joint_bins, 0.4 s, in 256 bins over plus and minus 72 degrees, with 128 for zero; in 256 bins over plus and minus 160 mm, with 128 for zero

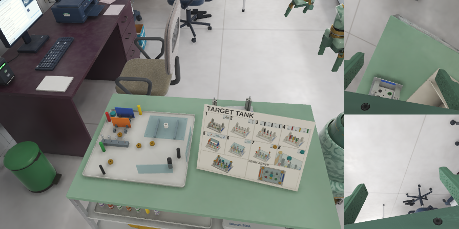R joints 26 147 -35 132 122 -63 115, 285 -523 244, 8 -38 -92, 99 17 2, 110. L joints 143 20 -106 99 164 -104 104, 407 57 332, 0 0 -100, 0 100 0, 110. Torso joints 307. Base. Camera 1089 940 1056, 0 -68 -73, -99 9 -8

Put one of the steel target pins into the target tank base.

128 128 128 128 128 128 128 255 128 128 128 128 128 128 128 255 128 134 68 150
